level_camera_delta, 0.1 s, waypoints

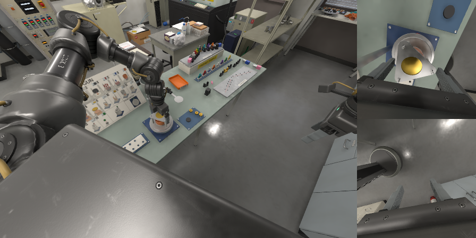R 459 364 191, 0 100 0, 80 0 60, 69. L -102 562 408, 0 100 -1, 67 0 -74, 108. Base. Camera 1546, 0 82 57, 100 0 0

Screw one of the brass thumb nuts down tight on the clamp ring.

R500500500500500500500 L500490500500501500500 B500500500
